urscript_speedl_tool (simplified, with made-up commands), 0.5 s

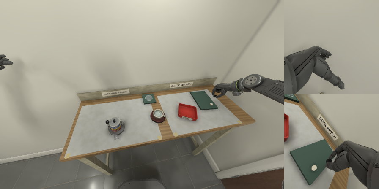R 484 436 448, 3 100 6, -39 -4 92, 5, tips 13 27 104, 13 51 106, 5 37 57, -9 34 51, -18 34 46. L -515 153 348, 55 22 81, 83 -3 -56, 81, tips 13 10 103, 18 -89 104, 3 -90 105, -11 -90 102, -24 -88 86. Base. Camera 519, 0 69 72, 100 0 0

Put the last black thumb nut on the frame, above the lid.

right: speedl(in_tool([0.197, 0.031, -0.090, -0.44, -0.41, -0.16]), a=5)
right: rq_move(255)
right: set_thumb([0.000, 0.004, -0.001])
right: set_index([0.000, -0.004, -0.003])
right: set_middle([0.000, 0.001, -0.002])
right: set_ring([0.000, 0.000, 0.000])
right: set_little([-0.001, 0.000, -0.002])
left: speedl(in_tool([0.000, 0.001, 0.000, 0.00, 0.00, 0.00]), a=5)
left: rq_move(0)
left: set_thumb([0.000, 0.000, 0.000])
left: set_index([0.000, 0.000, 0.000])
left: set_middle([0.000, 0.000, 0.000])
left: set_ring([0.000, 0.000, 0.000])
left: set_little([0.000, 0.000, 0.000])
set_base([0.000, 0.000, 0.000])
